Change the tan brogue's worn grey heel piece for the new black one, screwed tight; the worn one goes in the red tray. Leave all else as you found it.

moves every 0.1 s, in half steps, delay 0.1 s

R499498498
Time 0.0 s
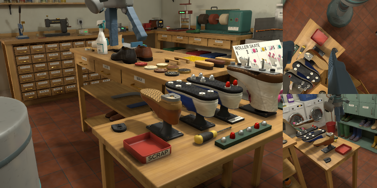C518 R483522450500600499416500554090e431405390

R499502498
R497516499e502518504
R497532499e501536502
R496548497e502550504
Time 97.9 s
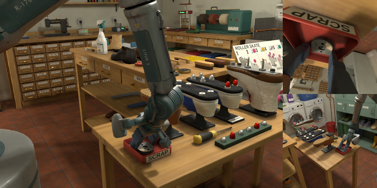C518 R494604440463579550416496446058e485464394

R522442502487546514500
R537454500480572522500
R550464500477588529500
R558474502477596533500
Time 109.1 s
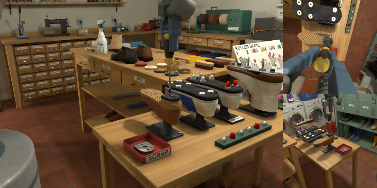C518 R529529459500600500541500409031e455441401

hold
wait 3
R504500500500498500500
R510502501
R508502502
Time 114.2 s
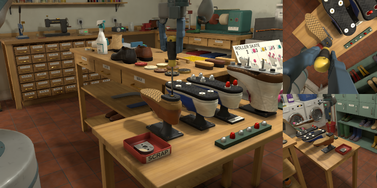C518 R533531462500600500596500471031e459445404

R495498516502376499500
R491496516502376499500
R487494514502376499500
R485496510499376498500
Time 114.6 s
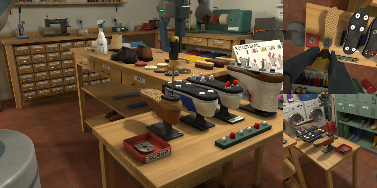C518 R532531465500600500584500554031e460447406

R481496508499376498500
R481498506500376500500
R480496502500378500500
R481496499500378500500
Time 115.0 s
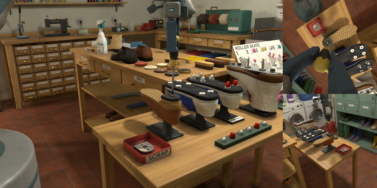C518 R530531467500600500513500599031e458446406

R479496495500376500500
R482498492500376500500
R484498488500376500500
R487496484498376501500
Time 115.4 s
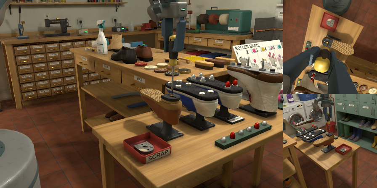C518 R526531467500600500432500574031e456444405

R490496482497376499500
R492498481499376498500
R497496481499376498500
R501496481500376500500
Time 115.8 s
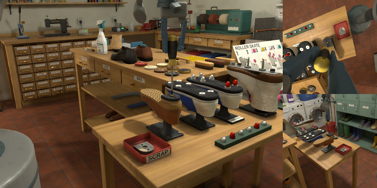C518 R525531464500600500400500496031e454442403

R507496483500376500500
R508498486499384498500
R504498491499424498500
hold
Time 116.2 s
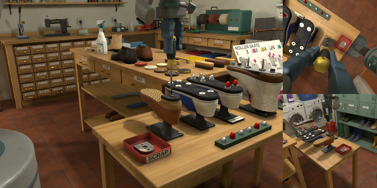C518 R526531460500600500438500422031e455441401

R497496499499494498500
hold
hold
R497506499
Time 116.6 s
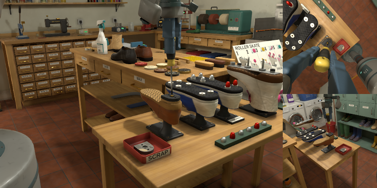C518 R526531460500600500450500414031e455441401

R497514499501508502500
R494512506501548502500
R488504511500592500500
R486504517500618500500
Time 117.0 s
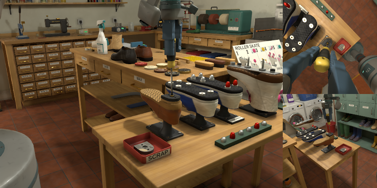C518 R526533460500600500439500420031e455441402

R491504516503624501500
R495504516503626501500
R500504516503626501500
R502504517503626501500
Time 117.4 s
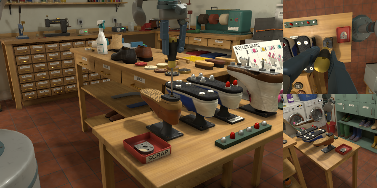C518 R525533464500600499400500492031e455442404

R506504515504624500500
R509504513504624498500
R512504509504626498500
R515504506504626498500
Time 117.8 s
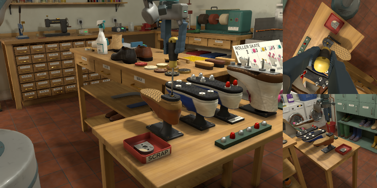C518 R526533467500600498430501571031e457445406

R515504503504626498500
R515504499504624498500
R516504496504624498500
R514504492502626499500
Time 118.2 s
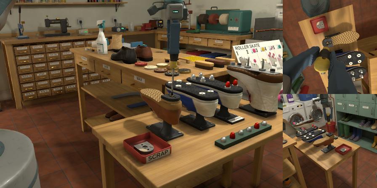C518 R530533467499600499510501600031e459447407

R512504489501626497500
R508504486501626497500
R505504484501626497500
R502504483501626497500
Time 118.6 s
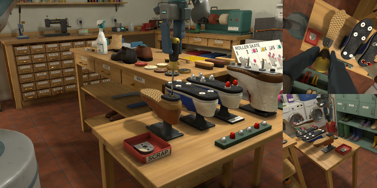C518 R532533465499600500583501556031e461447406

R498504483501624497500
R495504482499624498500
R492502486500618500500
R494496489500578500500
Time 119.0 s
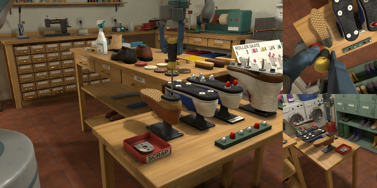C518 R532533462499600500596501473031e460446404

R496490497499524498500
R500488504501458497500
R503490510501408497500
R500494513500382500500
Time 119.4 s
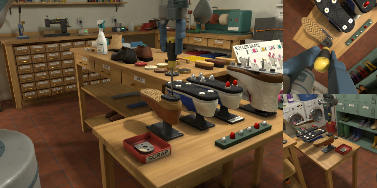C518 R532532461500600500588500453031e459445404

R498496517500378500500
R493498517502376499500
R491496516501376497500
R487496514501376497500
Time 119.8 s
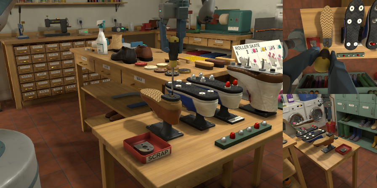C518 R533532465499600500594501535031e460447405

R486496512500376500500
R483496507500376500500
R482496505500378500500
R479496503500378500500
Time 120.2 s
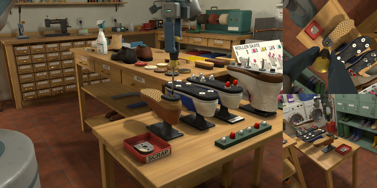C518 R531532467500600500534500594031e459446406

R478496498500376500500
R480498493500376500500
R481498490499376498500
R484496488499376498500
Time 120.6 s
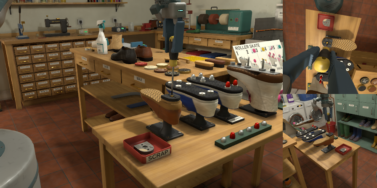C518 R527532467500600500450500587031e457444406

R488496486499376498500
R490498482498376501500
R495498482498376501500
R498496483498376501500
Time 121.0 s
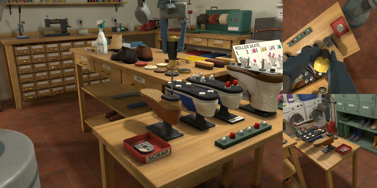C518 R525532464500600500402500517031e455442404

R501496481499376498500
R504496482499376498500
R507496485499384498500
R505498493500424500500
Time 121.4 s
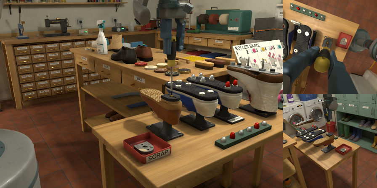C518 R525532461500600500423500436031e454441402

R501498497
R497496499499494498500
hold
hold
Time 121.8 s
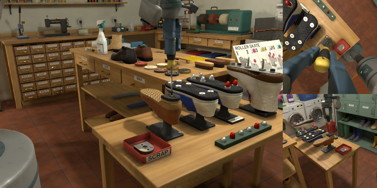C518 R527532460500600500449500414031e455441402

R497506499
R497512499501508502500
R493510504503548501500
R488504511500592500500
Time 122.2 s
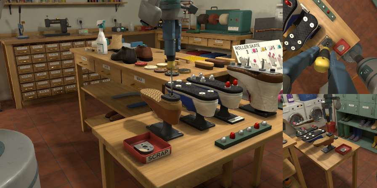C518 R527533460500600500448500415031e455441402

R486504517500620500500
R492504518501624502500
R496504518504626500500
R501504518504626500500
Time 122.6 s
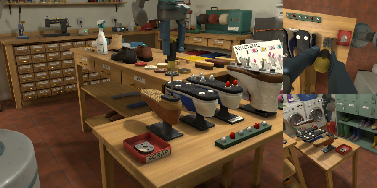C518 R525533463500600498404500471031e455442404

R504504516504626500500
R508504514503624501500
R509504513502624499500
R512504509502624499500
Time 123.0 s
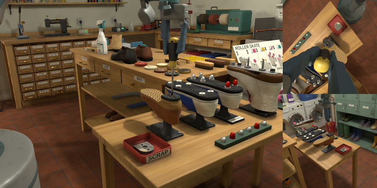C518 R526533466499600499416500555031e457444406

R515504506504626498500
R514504501504626498500
R515504499503626496500
R514504497501624497500
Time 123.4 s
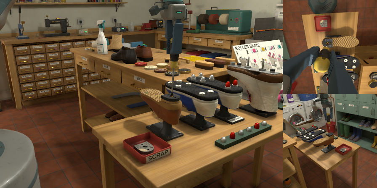C518 R529533467499600499488501599031e459447407

R514504492501626497500
R511504487503626496500
R509504484503626496500
R507504483501624497500
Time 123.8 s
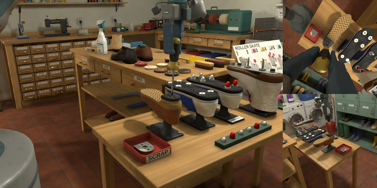C518 R532533466499600499569501573031e461448407

R502504483499626498500
R498504483499626498500
R493504483501626497500
R492502486499616498500
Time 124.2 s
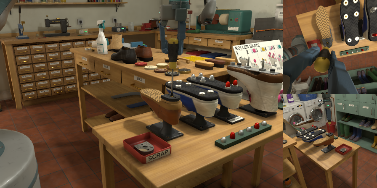C518 R533533463499600500600501494031e461446405

R492496490499576498500
R498490496499524498500
R502488504501460497500
R505490509501408497500
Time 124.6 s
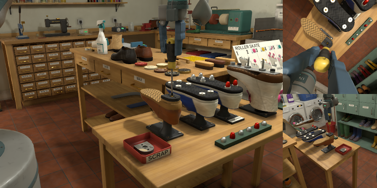C518 R532533461499600500583501444031e459445403

R501496515499382498500
R498496517500376500500
R493496517500376500500
R493496515502378499500
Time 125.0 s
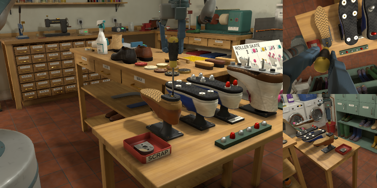C518 R533532464500600500599500514031e460446405

R489496513502378499500
R486496512500376500500
R482496510499376498500
R481498506499376498500
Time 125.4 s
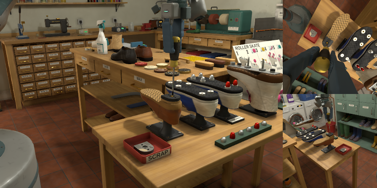C518 R532532467500600500554500584031e460447406

R479498500500376500500
R480496497500376500500
R479496495500376500500
R480496493500376500500
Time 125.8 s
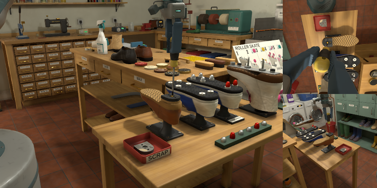C518 R528532467500600500470500595031e458445406

R484496488498376501500
R488496486498376501500
R490498482499376498500
R492498481499376498500
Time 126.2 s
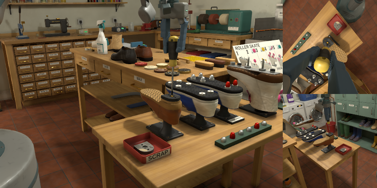C518 R526532465499600500408500538031e456443405

R497496481499376498500
R502496483498376501500
R505498484498376501500
R507498485500384500500
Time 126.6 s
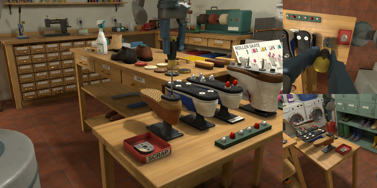C518 R525532462500600500411500454031e455441402

R504496491501424497500
hold
hold
R496498500500500500500
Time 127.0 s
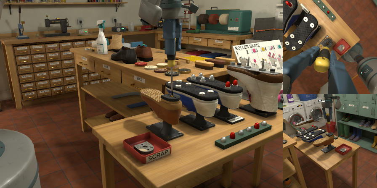C518 R527532460500600500449500414031e455441402

hold
hold
R496504497
R496510497500508500500
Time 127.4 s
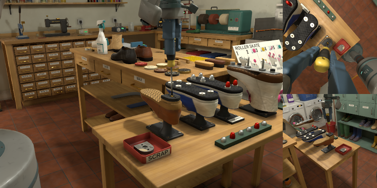C518 R527532460500600500449500414031e455441402

R493508504500548500500
R490504510500592500500
R488504516500618500500
R493504515501624502500
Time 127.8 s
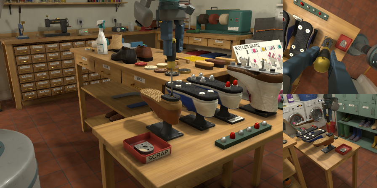C518 R525533461500600499419500442031e455441402

R497504515503626501500
R500504516503626501500
R504504516502624499500
R508504514502624499500
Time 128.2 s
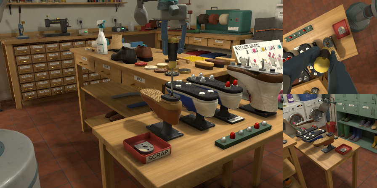C518 R525533465500600499403500525031e455443404

R511504512502626499500
R514504508504626498500
R516504505504626498500
R516504500504624498500
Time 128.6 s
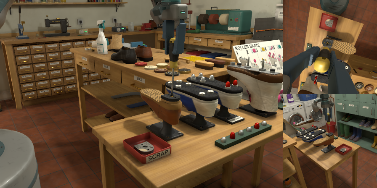C518 R528533467499600499457500590031e458446407

R517504498501624497500
R515504494501624497500
R513504491501626497500
R511504487501626497500
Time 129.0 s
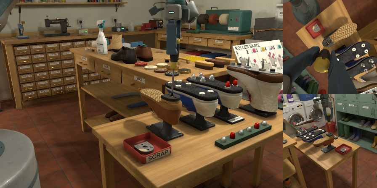C518 R531533467498600500541501591031e460447407

R509504484499626498500
R507504483499626498500
R501504481499626498500
R497504481499624498500
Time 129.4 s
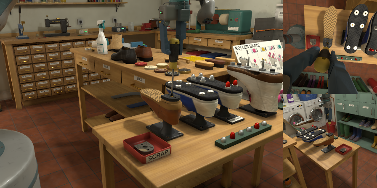C518 R533533464499600501596501527031e461447405

R495504482499624498500
R491502484497618499500
R494496489497578499500
R497490495497524499500
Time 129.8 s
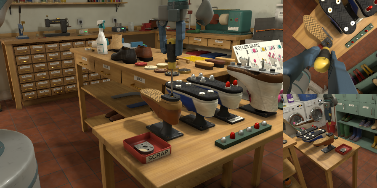C518 R532533461499600501585501447031e459445403

R502488504499458498500
R505490509499408498500
R501496515499382498500
R500498516499376498500
